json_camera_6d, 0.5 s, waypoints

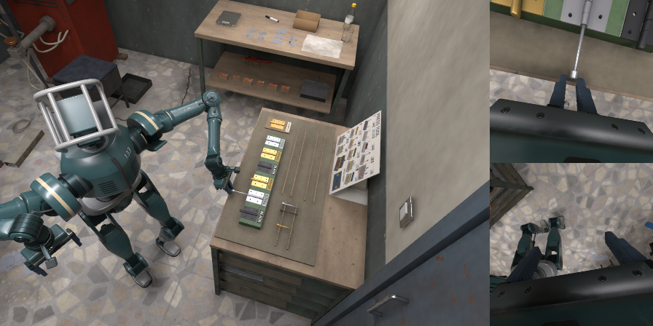R -576 295 957, -5 61 79, -60 61 -51, 110. L -72 131 1496, 32 65 69, -28 76 -59, 18. Base. Camera 1317, 5 -61 -79
{"right": {"position": [-0.576, 0.295, 0.957], "rotation": [0.797, 0.503, -0.335, -0.602, 0.615, -0.509], "gripper": 0.110}, "left": {"position": [-0.072, 0.131, 1.496], "rotation": [0.906, 0.008, -0.423, -0.280, 0.760, -0.586], "gripper": 0.018}, "base": [0.000, 0.000, 0.000]}

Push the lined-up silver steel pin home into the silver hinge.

{"right": {"position": [-0.576, 0.295, 0.957], "rotation": [0.797, 0.503, -0.335, -0.602, 0.615, -0.509], "gripper": 0.110}, "left": {"position": [-0.077, 0.131, 1.497], "rotation": [0.939, 0.089, -0.333, -0.283, 0.752, -0.596], "gripper": 0.018}, "base": [0.000, 0.000, 0.000]}
